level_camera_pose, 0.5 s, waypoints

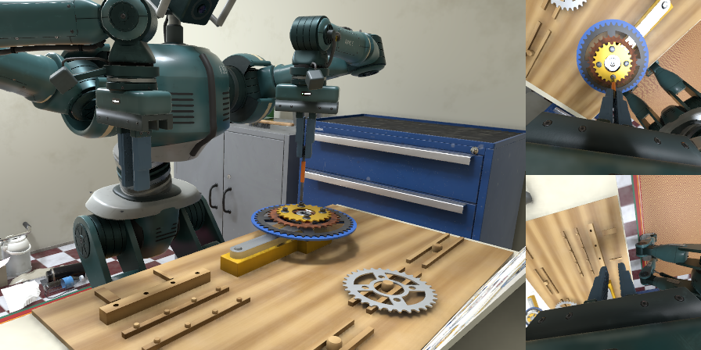R -169 153 592, 0 100 0, -74 0 67, 19. L 83 146 820, 0 100 0, -98 0 21, 4. Base. Camera 321, 1 23 97, 100 -4 0
R458538398500600500426500567019 L521536455500600500402500521004 B500500500

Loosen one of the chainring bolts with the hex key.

L521538456500600500402500521000
